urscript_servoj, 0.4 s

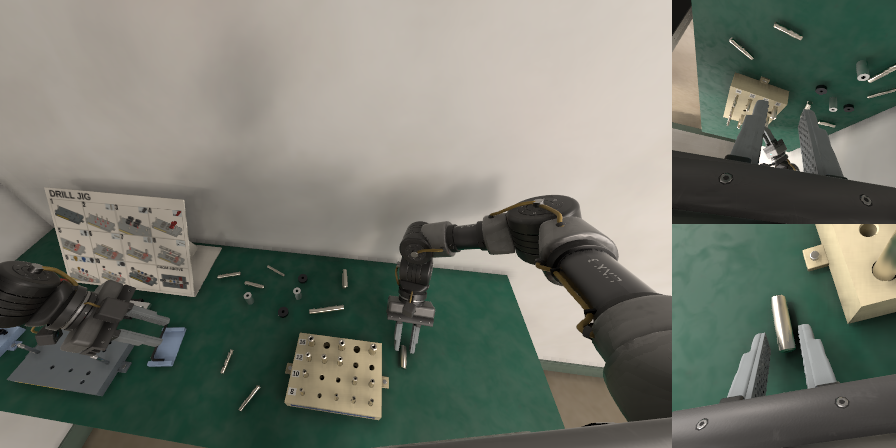R joints 71 25 -115 85 -67 25 162, 341 -202 22, -64 16 -75, 25 97 0, 28. L joints 101 80 -119 128 -49 15 -132, 350 329 212, 0 -57 -82, 100 0 0, 30. Torso joints 850. Base. Camera 129 -7 726, 68 -5 -73, -8 -100 0
servoj([1.2441, 0.4406, -2.0152, 1.4822, -1.1688, 0.4422, 2.8345]) # right
rq_move(191) # right
servoj([1.7696, 1.3893, -2.0847, 2.2285, -0.8509, 0.2579, -2.3092]) # left
rq_move(186) # left
set_torso([0.850])
set_base([0.000, 0.000, 0.0000])

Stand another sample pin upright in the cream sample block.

servoj([1.2342, 0.4378, -2.0154, 1.4787, -1.1638, 0.4348, 2.8343]) # right
rq_move(255) # right
set_base([0.000, 0.000, -0.0001])
